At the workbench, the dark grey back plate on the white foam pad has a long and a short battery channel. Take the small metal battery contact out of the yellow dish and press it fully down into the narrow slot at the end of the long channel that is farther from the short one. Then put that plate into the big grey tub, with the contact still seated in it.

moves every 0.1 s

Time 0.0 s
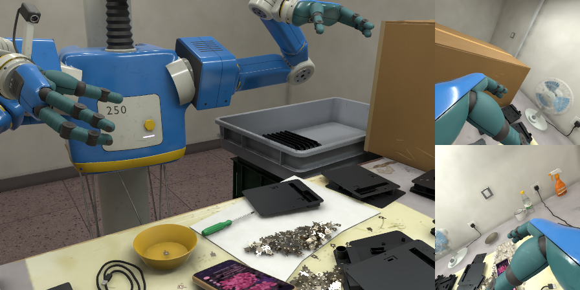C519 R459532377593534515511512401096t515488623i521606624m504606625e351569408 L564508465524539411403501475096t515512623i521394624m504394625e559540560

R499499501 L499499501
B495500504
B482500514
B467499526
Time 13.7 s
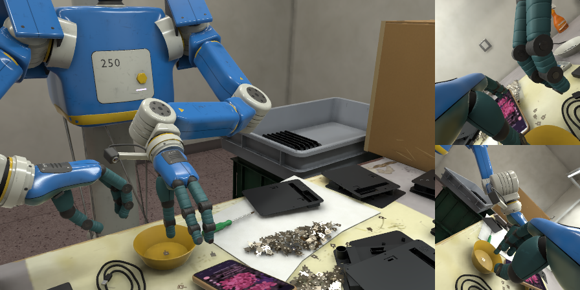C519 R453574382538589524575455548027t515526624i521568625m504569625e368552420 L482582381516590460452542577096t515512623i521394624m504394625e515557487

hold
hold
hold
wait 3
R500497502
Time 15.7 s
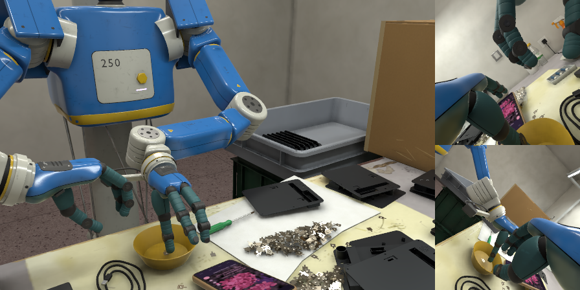C519 R453574383538589524575455548029t515525625i521568625m504569625e368552420 L481586383526579445456560567096t515512623i521394624m504394625e513563490

hold
L500500501
L500502501
L499503502
L499502502
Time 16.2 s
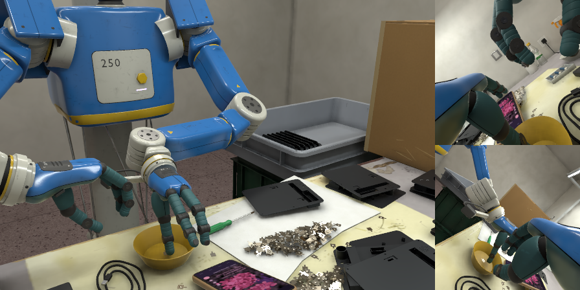C519 R453574383538589524575455548029t515525625i521568625m504569625e368552420 L481587383526580445456560567096t515512623i521394624m504394625e512563491

L499502501
L499502501
hold
hold
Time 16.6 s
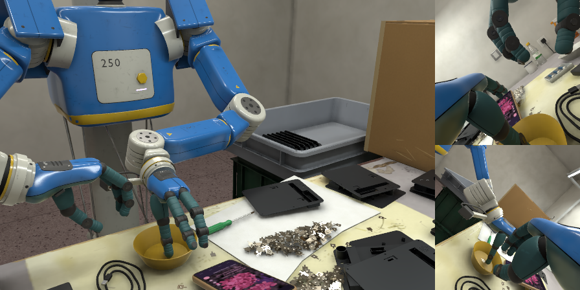C519 R453574383538589524575455548029t515525625i521568625m504569625e368552420 L480588383526580445456560567096t515511623i521394624m504394625e512564491

hold
hold
L501500501
Lt500502499
L501501501
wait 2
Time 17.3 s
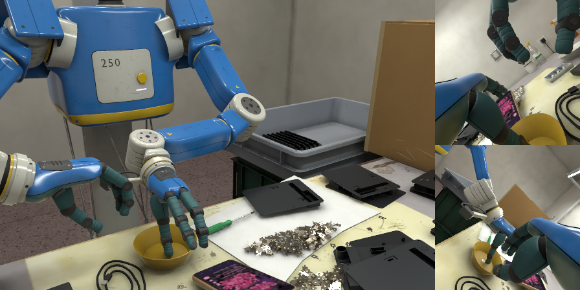C519 R453574383538589524575455548029t515525625i521568625m504569625e368552420 L480588383525580445456560567096t515511623i521394624m504394625e512564491

hold
Lt500503499
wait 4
Lt501503499
hold
Lt501502499
Lt501501499
Lt502500499
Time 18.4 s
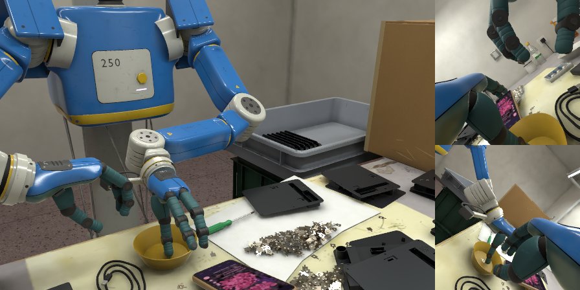C519 R453574383538589524575455548029t515525625i521568625m504569625e368552420 L481588383525580445456560567096t515512622i521394624m504394625e512564491

Lt502499500
Lt501497501
Lt502497501
Lt501497501
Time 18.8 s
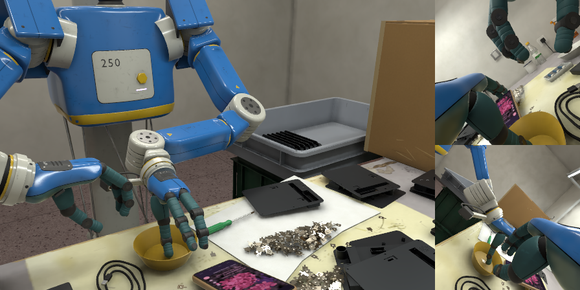C519 R453574383538589524575455548029t515525625i521568625m504569625e368552420 L481588383526580445456560567096t517508623i521394624m504394625e512564491

Lt503498501
Lt501499500
hold
Lt499500500
hold
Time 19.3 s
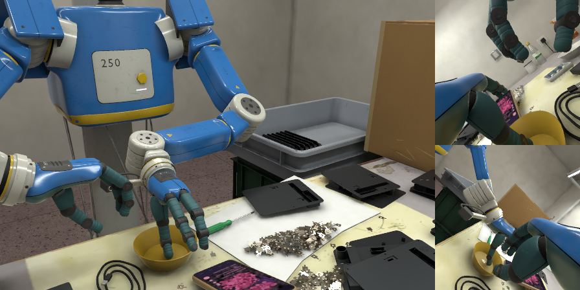C519 R453574383538589524575455548029t515525625i521568625m504569625e368552420 L481588383526580445456560567096t518506623i521394624m504394625e512564491

Lt498500500
hold
hold
Lt498500500
